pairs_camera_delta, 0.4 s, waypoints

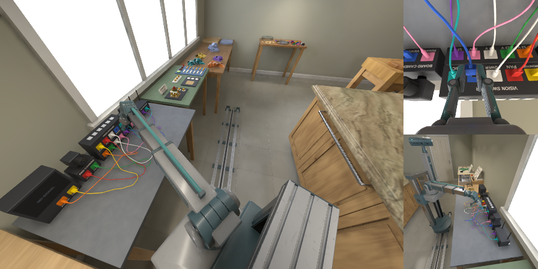R -547 -49 958, -48 50 72, -25 71 -66, 20. Base. Camera 805, 0 -69 -73

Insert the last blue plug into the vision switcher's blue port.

position x=-33 y=+9 z=+7 rotation rx=-0.1 ry=-1.2 rz=-0.7 grip=-20 | base forward=+0 left=+0 turn_left=+0.0
